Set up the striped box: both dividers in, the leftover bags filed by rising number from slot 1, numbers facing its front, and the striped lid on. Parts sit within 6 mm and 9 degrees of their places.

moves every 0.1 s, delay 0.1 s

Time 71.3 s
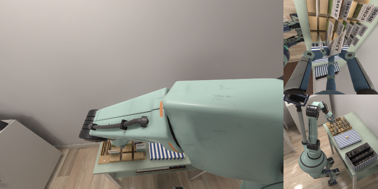C539 R486617308517593532525464590003t500487646i507505645m494505646e541514253

R509499511496492514500
R510500511496493513500i491494494m507494495
R510500510496493513500
R509499510496493514500
R510499510496493514500
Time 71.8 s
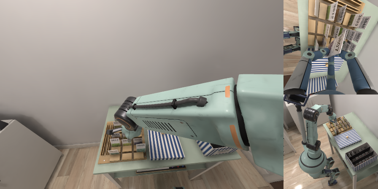C539 R490617313488596525520477595003t500487646i506505645m494505646e552512246

R510500511497492513500
R510501511497492513500
R510501511496493513500
R510501511496493513500
R510502512496492514500
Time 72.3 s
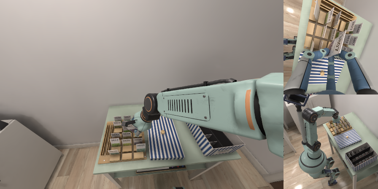C539 R494617318464592516512487598003t500487646i506505645m494505646e553512245

R510504512497492514500
R510506512497492514500
R509509511496492514500
R508513510496492514500
R507518508497493513500
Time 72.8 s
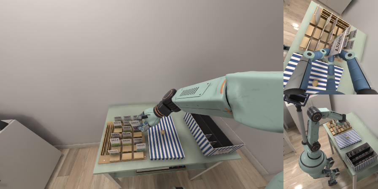C539 R499620324438578501499497600003t500487646i506505645m494505646e551515259

R504525505497494511500t500510495i491493494m507495496
R501529501498495509500
R500528500499497505500
R500524499t500509496i492494496m510493494
R500517499
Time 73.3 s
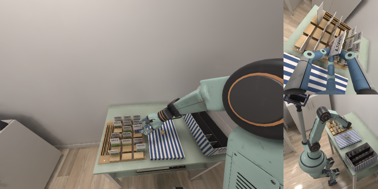C539 R500633325428569494491500600003t500487646i506505645m494505646e550522273

R500510500
R500505500
R500503500
hold
hold
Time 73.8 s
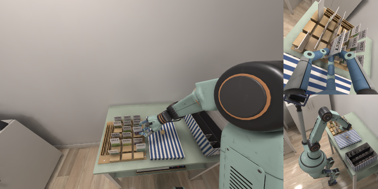C539 R500637325428570494491500600003t500487647i506505646m494505646e550524277

hold
R500506500
R499512501500499501500
R499518501
R499521501
R500520500
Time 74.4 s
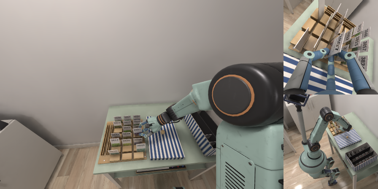C539 R500643326428569493491500600003t500487647i506505646m494505646e549528283

R500515500
R500510500
R500506500
R500504500
hold
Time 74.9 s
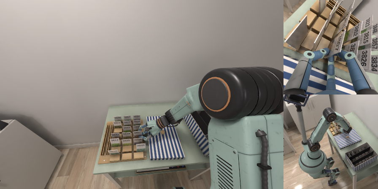C539 R500649326428569493491500600003t500487647i506505646m494505646e549531287

R500501500
hold
hold
R500499500t500507497i494496496m507495496
R500498500t500503499i498499499m502498499
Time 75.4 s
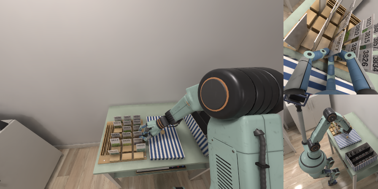C539 R500650326428569493491500600003t500487647i506505646m494505646e549531287

R501496501t500499500i501501500m499501500
R502494501t500497500i503501500m497502500
R503491500500500498500t500495500i504502500m496502500
R503489500500500494500t500492499i508504500m491504500
R502489500501500490500t500496500i508504501m491504500
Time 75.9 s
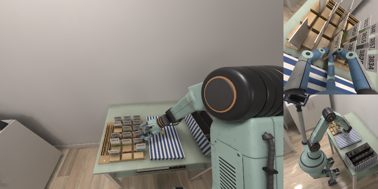C539 R501646326431572493491500600014t500481647i511507646m490507646e549528283

R501490500501500486500t500499500
R500491500501500485500t500501500
R500492500501500485500
R499493500501500485500i501500500
R498493500502500485500
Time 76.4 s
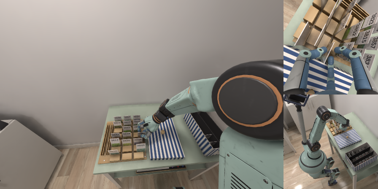C539 R502642326452588495491500600024t500480647i517510647m483511646e546522273

R496494500502500485500
R495494499501500485500
R494495500501500485500
R493496500501500485500
R492496499501500485500
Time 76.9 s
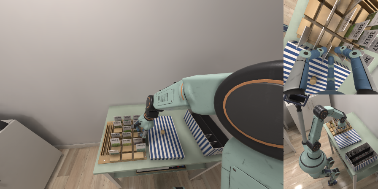C539 R500639326476597498490500600024t500480647i517510646m483511646e543520269

R492496499501500485500
R493497500501501487500
R493498500501501489500
R495498499
R497499499500500498500
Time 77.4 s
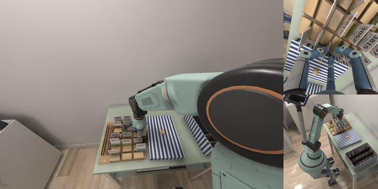C539 R497637326500600500491500600024t500480647i517510646m483511646e537522270

hold
R500500500
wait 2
R501500498
R503500496
R506500497
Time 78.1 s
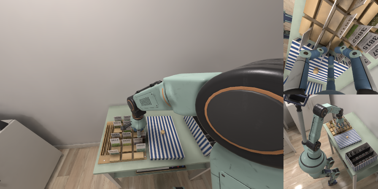C539 R497637325500600500491500600024t500480647i517510646m483511646e537521269

R508500499
R509500500
R509500500
R506500500
R504500500
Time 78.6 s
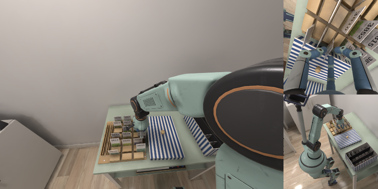C539 R501637324500600500491500600024t500480647i517510646m483511646e539521268

hold
hold
hold
R501500501t500505500i496497500m504497500
hold
R502499501t500505500i496498500m504497500
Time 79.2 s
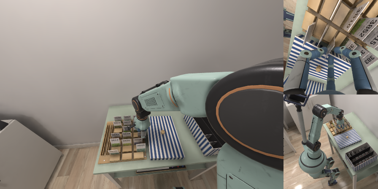C539 R502637325500600500491500600020t500483647i516509647m484509647e539520268

R501499501t500505500i496498500m504497500
R501499501t500505500i496498500m504497500
R501500501t500505500i496497500m504498500
Rt500505500i495497500m505498500
Rt500505500i495497500m505498500
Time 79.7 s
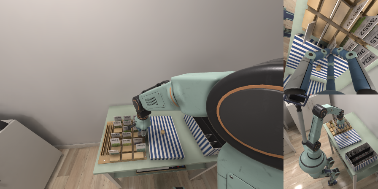C539 R502637325500600500491500600005t500490647i509506647m490506647e539520268

Rt500500499i499499500m505497500
R500498500t500503499i498498499m502498499
R500490500t500506497i494495496m505496496
R500480500t500510495i490493493m508494493
R500466500t500511494i488492492m510493493
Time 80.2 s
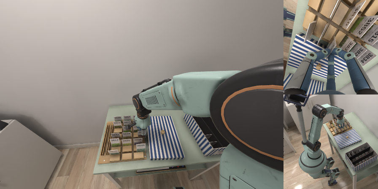C539 R503632325500600500491500600000t500492647i507505647m494505646e541519266

R500454500i490493493m509493494
R502446500
R507444500
R524453502
R543467503
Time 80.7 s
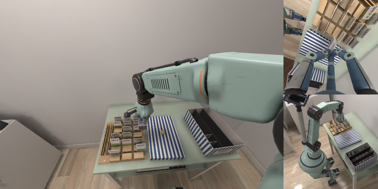C539 R507606325500600500491500600000t500492647i506505646m494505646e548514254

R556482504500499499500
R561492504
R562498503499499499500
R562500503i491492494m508492494
R563502504499499499500
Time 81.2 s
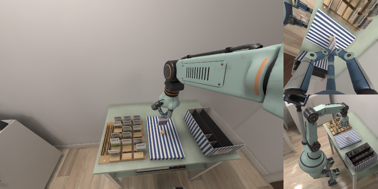C539 R535600327499600500490500599000t500492647i506505646m494505646e553512247

R562501504
R562501504500499498500
R563501503500499498500
R562502503
R562502504499499498500
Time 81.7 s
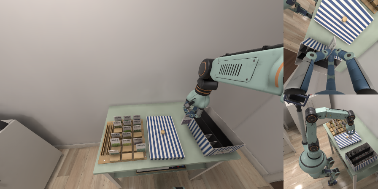C539 R569600329500600499488501599000t500492647i506504646m494505646e553512248

R560505504
R557509504
R544513502
R530516501i492491495m507492495
R515515501
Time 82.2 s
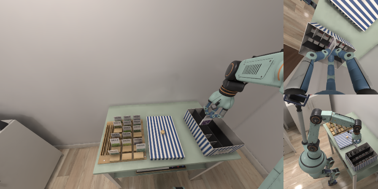C539 R598605331501600498487502599000t500492647i506504646m494505646e559515259

R506511501
R502506501
R501504500
hold
hold
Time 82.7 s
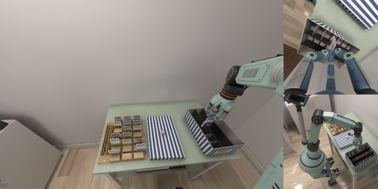C539 R599609331501600498487502599000t500492647i506504647m494504646e560516260

hold
R500503500500500501500
R500507500499501503500
R501511500499501503500
R501515500
R500521500
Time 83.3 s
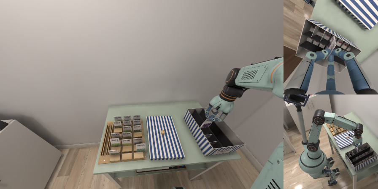C539 R599613331498600497488503599000t500492647i506504647m494504646e562517263

R499525500
R500529500
R500531500
R500529500
R500526500i493491494m506492495
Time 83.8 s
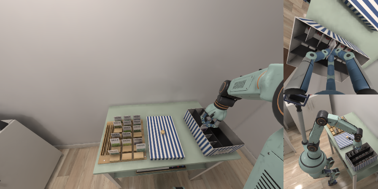C539 R599627331498600497488503599000t500492647i506504647m494504646e564519267

R500521500
R500516500
R500511500
R500507500
R500504500
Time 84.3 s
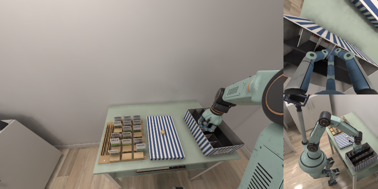C539 R599636331498600497488503599000t500492647i506504646m494504646e567522272

R500503500
hold
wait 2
R500499500t500506497i497495497m503496498
R500498500t500499500i499500500m501500500
R500496500t500498500i502501500m498501500
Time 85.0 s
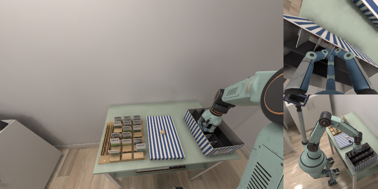C539 R599637331498600497488503599000t500491647i507504646m493504646e567522273

R500493500t500496500i504502500m496502500
R500487500t500491500i509505500m491505500
R498479500t500490499i510505500m491505500
R492468499t500494499i507504500
R482462499
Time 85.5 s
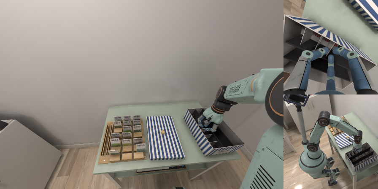C539 R599630331498600497488503599020t500481647i515509646m485509646e564519268

R464470498
R447483497
R439493497
R437498497500501501500
R438501497
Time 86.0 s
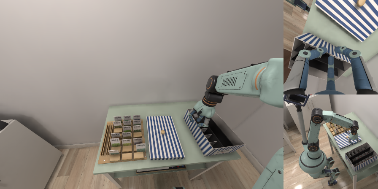C539 R578618330499600497488502599024t500480646i517510646m483510646e556515258

R437501497500501501500
R436501497501501500500
R438500497
R437501496
R437501497500501501500
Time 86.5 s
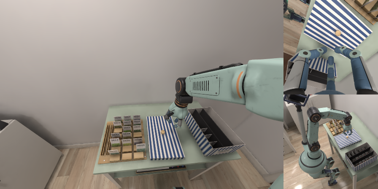C539 R541618328500600499490501599024t500480646i517510647m483510646e551514254

R436501497
R436501497
R437501497501501501500
R436501497
R436503497
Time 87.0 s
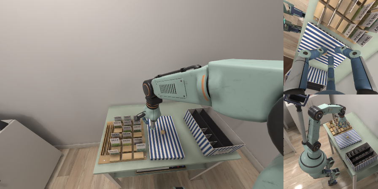C539 R510618326500600499491501600024t500480646i517510647m483510646e546515258

R438508497
R446520498500500500500
R457532498
R474537499
R490534500
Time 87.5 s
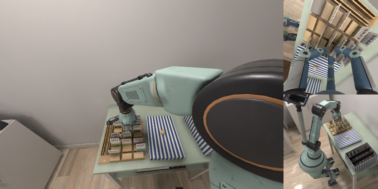C539 R479628324501600500491500600024t500480646i517510647m483510646e530524270

R499523500
R501513500
R500507500
R500504500
hold
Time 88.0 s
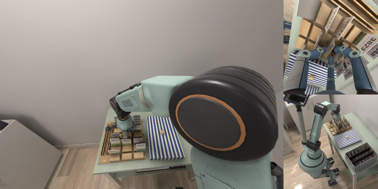C539 R478637324500600500491500600024t500480646i517510647m483510646e528526273

hold
hold
Rt500504500i496498500m503497500
R500500499
Rt500504500i496497500m504498500
R500499499t500504500i496497500m504498500
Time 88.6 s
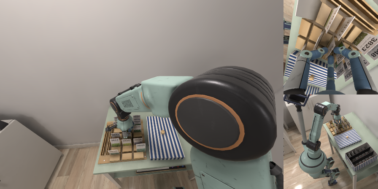C539 R478637324500600500491500600016t500484646i514508647m486508646e528526273

R500499499t500504500i496497500m504498500
Rt500504500i495498500m504498500
Rt500504500i495498500m504498500
Rt500504500i495497500m504498500
Rt500504500i495497500m504497500
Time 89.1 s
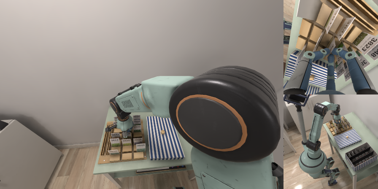C539 R478637323500600500491500600005t500489646i508505647m491506647e528525273

R500499500t500499500i499499499m504497500
R500490500t500501499i498498498m501499499
R500477500t500505497i494496496m505497496
R500462500t500509496i490494494m509495494
R500451500t500510496i488493493m511493493
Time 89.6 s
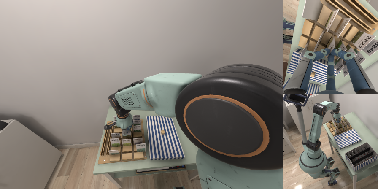C539 R478627323500600500491500600000t500490646i506504646m493504646e531523269

R504443500
R512441502t500508496
R531455505
R550472508
R561486509
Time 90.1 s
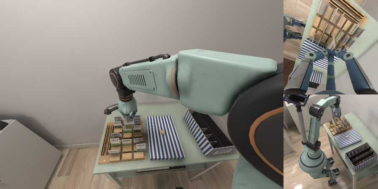C539 R488603325500600500491500600000t500491646i505504646m494504646e539517262

R564495509
R565500509499499499500
R565501510
R565501510500499499500
R565501509500499499500
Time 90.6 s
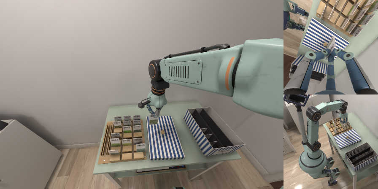C539 R525601330499600499490501600000t500491646i505504646m494504646e551513252

R565501510
R565501510500499499500
R565501510499499499500
R565501510
R566502510
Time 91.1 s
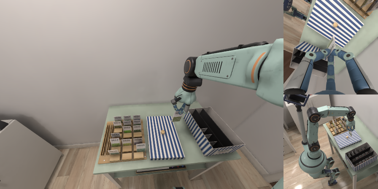C539 R557600335499600498489502599000t500491646i505504646m494504646e553513253

R565503509500499498500
R565504510
R562506510500499499500
R550512508
R536516505
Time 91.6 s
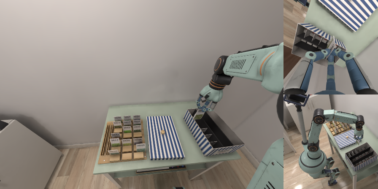C539 R590602340499600498487502599000t500491646i505504646m494504646e559517262

R520515503
R509512502
R503508500
R501504500
hold
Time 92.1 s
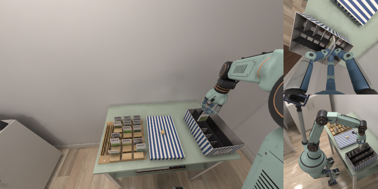C539 R598608341500600498487502599000t500491646i505504646m494504646e563519268

hold
R499506500501500499500
R499513500502500498500
R499521500
R500527500
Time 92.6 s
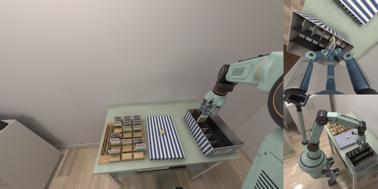C539 R598614342502600500487500599000t500491646i505504646m494504646e563519268

R501532500
R500534500
R500534500
R500531500
R500525499
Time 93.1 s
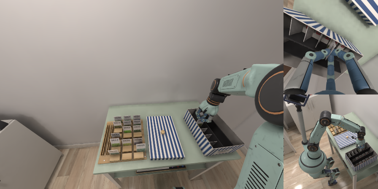C539 R598630342502600500487501599000t500491646i505504646m494504646e565522274

R500518499
R500511500
R500506500
R499503500
R499502500
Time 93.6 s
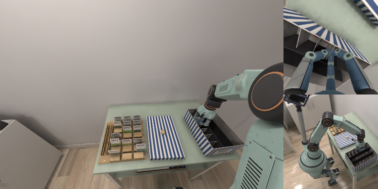C539 R598637341502600500487500599000t500491646i505504646m494504646e567525277

R500501500
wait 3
Rt500504498i494496497m505497497
R500499500t500499500i500499500m501500500
R500496500t500498500i502501500m498501500
R500493500t500496500i504502500m496502500
R500486500t500490500i510506500m491505500
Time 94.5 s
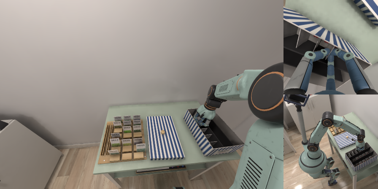C539 R598637341502600500487500599003t500489647i506504647m492505647e567525277

R499478500t500490500i510505500
R492468499t500495500
R481462497m497502500
R462469493
R447483489
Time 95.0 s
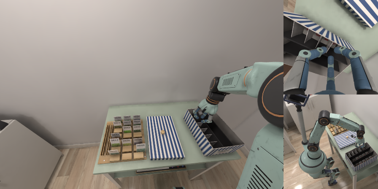C539 R592621340502600500487500599023t500480647i517510647m484510646e561519267

R439493489500501501500
R438498489
R437500488
R437501488
R437501488499501501500
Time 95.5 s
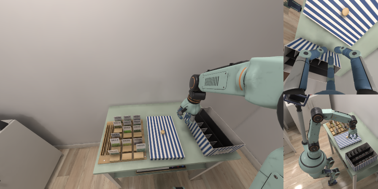C539 R563618335502600500488500599024t500480647i517510647m483510646e554515258

R436501488
R437501488500501502500
R437501488
R437500488
R437500488
